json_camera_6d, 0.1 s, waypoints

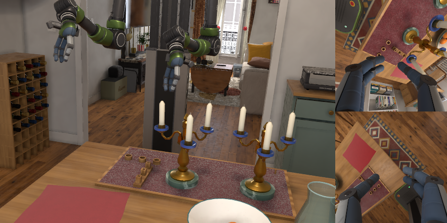R -423 -216 1344, -18 98 -3, -64 -9 77, 51, tips 0 -35 145, 12 33 146, -12 33 146. L 13 -97 1364, -18 98 1, 34 7 -94, 28, tips 0 23 146, 12 -22 146, -12 -22 147. Base. Camera 632, 6 -95 -30
{"right": {"position": [-0.423, -0.216, 1.344], "rotation": [-0.751, -0.156, -0.642, -0.636, -0.094, 0.766], "gripper": 0.051, "thumb": [0.000, -0.035, 0.145], "index": [0.012, 0.033, 0.146], "middle": [-0.012, 0.033, 0.146]}, "left": {"position": [0.013, -0.097, 1.364], "rotation": [0.922, 0.163, 0.350, 0.343, 0.071, -0.937], "gripper": 0.028, "thumb": [0.000, 0.023, 0.146], "index": [0.012, -0.022, 0.146], "middle": [-0.012, -0.022, 0.147]}, "base": [0.000, 0.000, 0.000]}

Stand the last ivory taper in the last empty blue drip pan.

{"right": {"position": [-0.423, -0.215, 1.344], "rotation": [-0.751, -0.156, -0.642, -0.636, -0.094, 0.766], "gripper": 0.050, "thumb": [0.000, -0.035, 0.145], "index": [0.012, 0.033, 0.146], "middle": [-0.012, 0.033, 0.146]}, "left": {"position": [0.023, -0.110, 1.428], "rotation": [0.944, 0.195, 0.268, 0.263, 0.049, -0.964], "gripper": 0.028, "thumb": [0.000, 0.023, 0.146], "index": [0.012, -0.022, 0.146], "middle": [-0.012, -0.022, 0.147]}, "base": [0.000, 0.000, 0.000]}
